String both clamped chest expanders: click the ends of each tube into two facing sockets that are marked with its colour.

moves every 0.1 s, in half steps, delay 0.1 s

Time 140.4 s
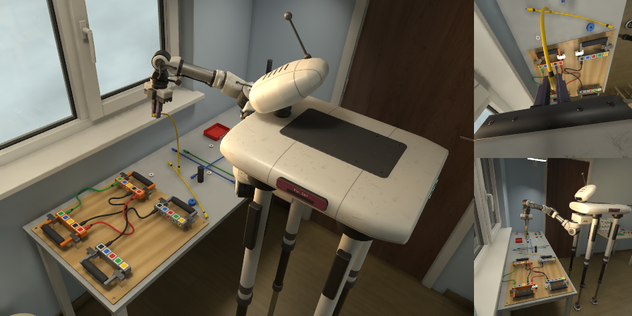C537 R427697569485598491580506440012e521668571

R379500420496500507500e393508483
R384502415496500507500
R391506411494500509500
R402514407489498512500
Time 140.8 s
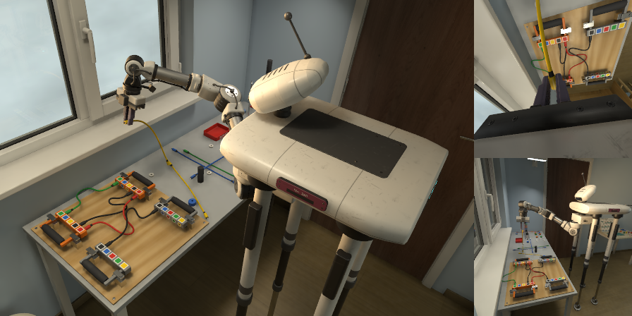C537 R404698552481597487579508440012e501669566

R412520403487498513500
R420530403484498515500
R424538404484498515500
R429554409486498515500
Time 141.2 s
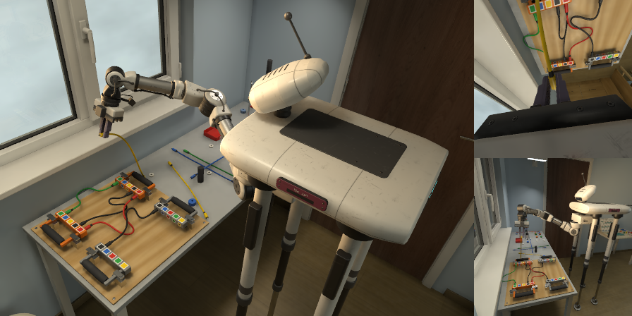C537 R387703533472593477580509440012e488674563

R434568415489498514500
R442582423491500512500
R450594433493500511500
R459604447500500510500
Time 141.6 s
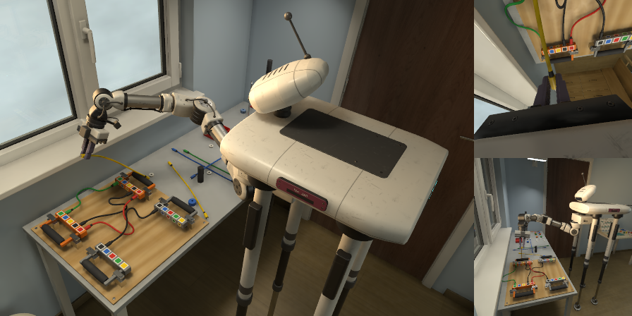C537 R375719517465589471579511440012e480682561

R467612457504500507500
R473618467510500502500
R480622473513502499500
R484622480522504493500
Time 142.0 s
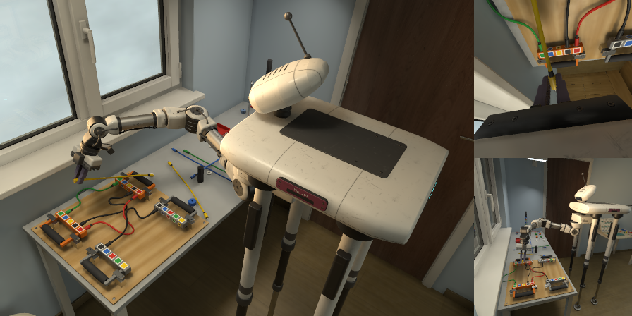C537 R369742509463589475579516441012e474690558

R489620487532506485500
R496610493540508479500
R500598500543510475500
R501574504538510478500
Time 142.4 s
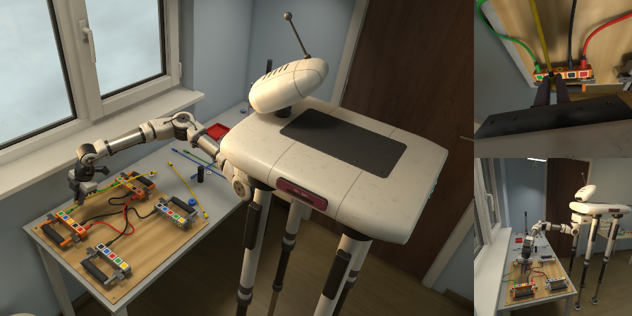C537 R368763507473596496578520441012e465692550

R501552502528508484500
R501528502514504491500
hold
hold
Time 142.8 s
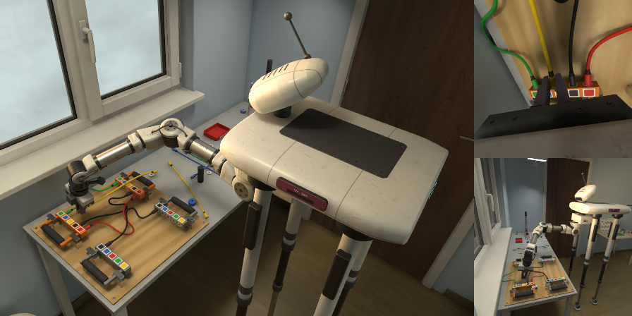C537 R368773508483598513578522441012e456693540

R500498498500500500500
hold
hold
hold
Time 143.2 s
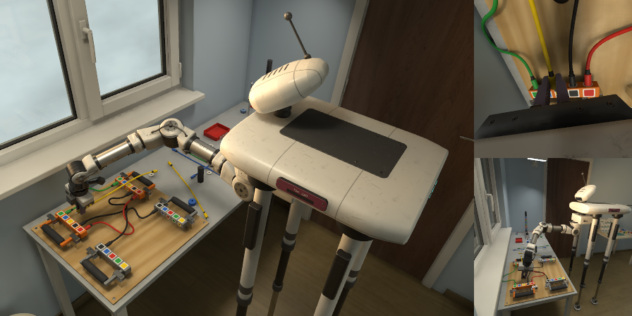C537 R368773507483598513578522441012e456693539

hold
hold
hold
R500504500
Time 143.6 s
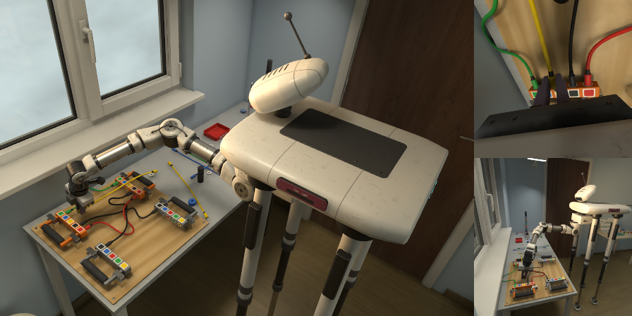C537 R368773507483598513578522441012e456693539

R500522500
R500540500
R496546493
R489538487
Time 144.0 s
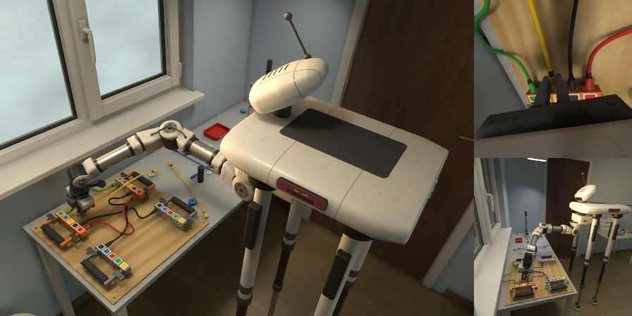C537 R368779507483598513578521441012e455697539

R486522482
R488508481
R487500478498500501500
R484500470497498503500
